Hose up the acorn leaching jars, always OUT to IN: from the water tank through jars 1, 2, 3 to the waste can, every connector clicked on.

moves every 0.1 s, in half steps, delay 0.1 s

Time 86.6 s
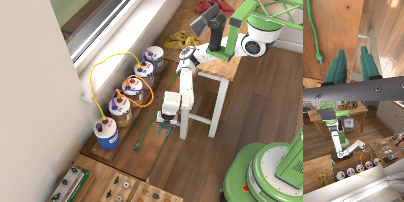C552 R499792426483598488598515484029e539744515

R402510448499546502500e462494415
R396508471499546502500e467490427
R400512491500542503500e478494439
R418516504500530503500e487496457
R441518510502516501500
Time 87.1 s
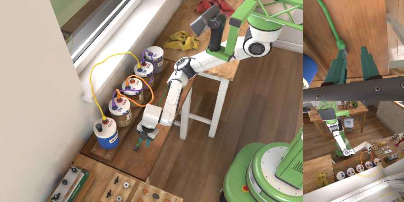C552 R474796417479598495584515447029e531744494

R464514511502506501500
R485506505
R496500502499500502500
hold
hold
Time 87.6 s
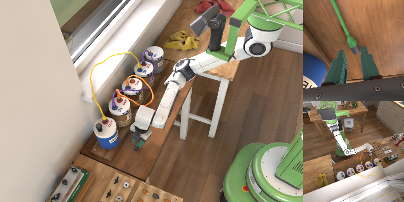C552 R467798419479598496581515443029e529743491

R498512499502498501500
R494526500502496501500
R493536499500496500500
R491538498500498500500
R494532498500498500500
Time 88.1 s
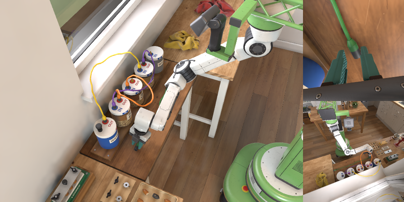C552 R466804418478598496582516445029e530744490

R496522499
R497512500
hold
hold
R500498500500500500471
hold
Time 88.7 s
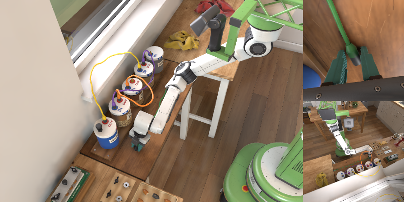C552 R465809418478598496582516445029e531746488

hold
hold
hold
hold
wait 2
R515480495
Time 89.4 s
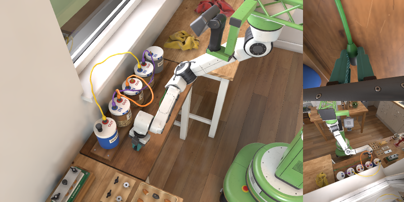C552 R465808418478598496582516445018e531746488

R532458490503498500500
R553434493510490495500e490484518
R570422502515482489500e482472518
R578420517524474484500
R576426528531468482500e467446511
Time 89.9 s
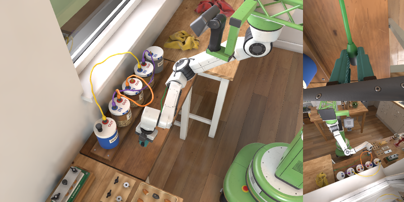C552 R477794417483599501588516454018e529743491

R571432540534464482500e452416519
R566434552537464484500e445388524
R560438562537464487500e448372524
R554440570539464488500e455362519
R546444579539464491500e464358511
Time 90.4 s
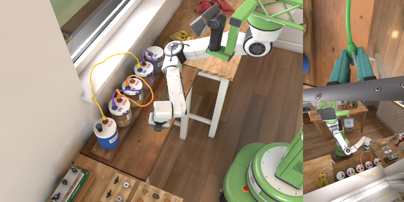C552 R495777430490596528599513489018e518720497

R538446582541464495500e475354505
R528448587540464500500e486350498
R519452592538464501500e497348492
R506456597539464504500e506374492
R495460598539464507500e512414505
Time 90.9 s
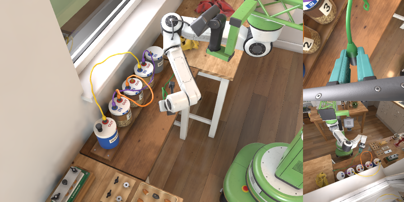C552 R503764452477581554596509527018e513682498

R485466598536462510500e514446520
R476470595534462513500e515460529
R466476589533464517500e513480537
R457480584531464519500
R450486581530464520500
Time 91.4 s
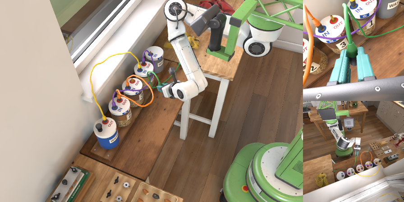C552 R497756477449558564580505559018e516667504

R443488573529462522500e517516554
R438494560526464522500e527568597
R439498553520468523500e545602623
R431502547518468526500e558604623
R425504541516468524500
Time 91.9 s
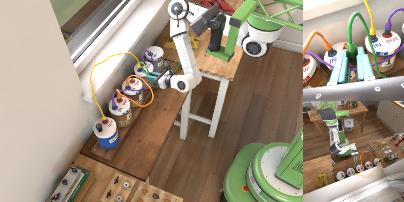C552 R481754494422531554557502582018e523677523

R415510532514474520500
R410514523510480516500
R423518513e542580544
R447514507500496503500e540582537
R472506505e523542519
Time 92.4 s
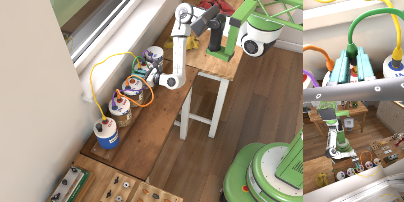C552 R461758501411516542543500590018e533694538

hold
hold
R498498499
hold
hold
